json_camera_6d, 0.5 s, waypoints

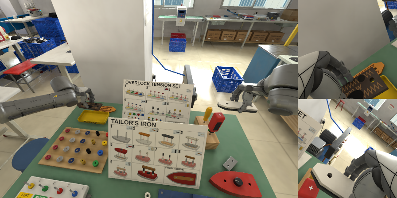R 405 29 599, 0 76 65, 14 -64 76, 44, tips 14 20 134, 26 81 135, 7 81 136, -11 46 60. L -373 27 822, 0 76 65, -12 65 -75, 37, tips 14 -24 135, 27 -76 136, 8 -79 136, -11 -47 60. Base. Head 8 40. Camera 694, 0 -76 -65
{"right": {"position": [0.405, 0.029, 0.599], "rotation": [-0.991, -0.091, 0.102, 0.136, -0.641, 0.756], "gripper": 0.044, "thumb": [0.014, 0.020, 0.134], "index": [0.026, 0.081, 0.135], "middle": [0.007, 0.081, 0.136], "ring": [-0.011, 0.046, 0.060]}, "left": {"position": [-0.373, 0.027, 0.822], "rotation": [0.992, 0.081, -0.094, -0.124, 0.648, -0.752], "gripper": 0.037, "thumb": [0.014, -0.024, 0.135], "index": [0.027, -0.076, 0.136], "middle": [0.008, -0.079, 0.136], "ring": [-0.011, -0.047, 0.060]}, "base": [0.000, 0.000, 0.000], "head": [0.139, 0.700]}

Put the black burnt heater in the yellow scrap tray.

{"right": {"position": [0.404, 0.028, 0.598], "rotation": [-0.991, -0.092, 0.101, 0.136, -0.641, 0.755], "gripper": 0.030, "thumb": [0.014, 0.051, 0.126], "index": [0.024, 0.065, 0.132], "middle": [0.006, 0.065, 0.131], "ring": [-0.011, 0.046, 0.060]}, "left": {"position": [-0.371, 0.070, 0.859], "rotation": [0.993, 0.047, -0.108, -0.112, 0.658, -0.745], "gripper": 0.023, "thumb": [0.018, -0.058, 0.124], "index": [0.024, -0.058, 0.131], "middle": [0.006, -0.063, 0.130], "ring": [-0.011, -0.047, 0.060]}, "base": [0.000, 0.000, 0.000], "head": [0.138, 0.700]}
